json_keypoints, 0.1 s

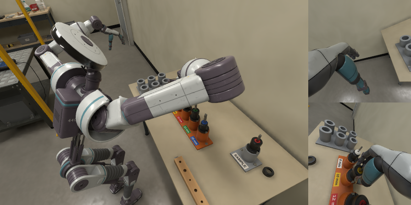R 637 -139 164, 0 0 -100, 68 73 -1, 39, tips 19 26 153, 35 86 154, 8 86 154. L 603 586 330, 0 0 -100, -100 0 0, 119, tips 22 14 152, 30 -130 154, 6 -130 154. Camera -47 -740 916, 44 59 -68, 74 -66 -10
{"right": {"points": [637.4, -138.3, 284.3, 616.5, -160.5, 164.5, 657.2, -117.1, 164.1], "thumb": [19.0, 26.5, 153.0], "index": [34.6, 86.5, 154.3], "middle": [8.3, 86.3, 154.0]}, "left": {"points": [603.2, 586.4, 449.8, 533.6, 586.4, 329.9, 672.6, 586.5, 329.8], "thumb": [21.6, 13.5, 151.9], "index": [29.9, -129.7, 153.6], "middle": [5.8, -130.2, 154.5]}}

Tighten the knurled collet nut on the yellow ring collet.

{"right": {"points": [635.2, -135.4, 284.8, 616.9, -149.8, 165.0, 653.4, -123.3, 164.7], "thumb": [26.0, 59.3, 144.0], "index": [32.3, 70.4, 149.6], "middle": [8.6, 72.3, 148.9]}, "left": {"points": [602.8, 587.1, 450.0, 533.2, 587.1, 330.0, 672.2, 587.1, 329.9]}}
